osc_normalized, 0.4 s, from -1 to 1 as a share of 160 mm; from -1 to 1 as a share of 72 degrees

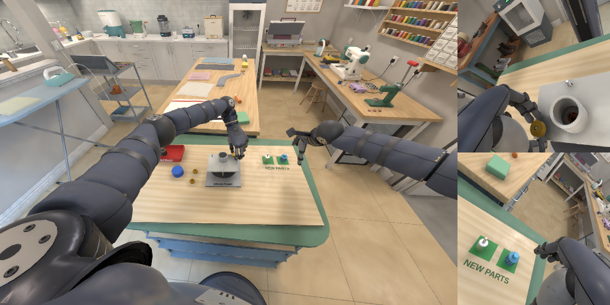R 671 -73 167, 0 -1 -100, 97 24 0, 96, tips 15 -12 123, 21 106 124, 4 106 125, -13 107 122, -28 104 102. L 589 187 133, 0 -1 -100, 63 78 -1, 29, tips 15 -25 125, 24 -68 125, 6 -68 125, -10 -41 66, -21 -39 60. Base. Head 22 46. Camera 126 30 647, 65 26 -72, 38 -93 0

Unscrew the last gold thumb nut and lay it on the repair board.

[0.000, 0.000, 0.000, 0.000, 0.000, 0.000, -1.00, 0.000, 0.000, 0.000, 0.000, 0.000, 0.000, 0.000, 0.000, 0.000, 0.000, 0.000, 0.000, 0.000, 0.000, 0.000, 0.003, 0.001, 0.000, 0.000, 0.000, -0.053, 0.41, 0.000, 0.000, 0.000, 0.000, 0.000, 0.000, 0.000, 0.000, 0.000, 0.000, 0.000, 0.000, 0.000, 0.000, 0.000, 0.000, 0.000, 0.000, 0.000, 0.000]
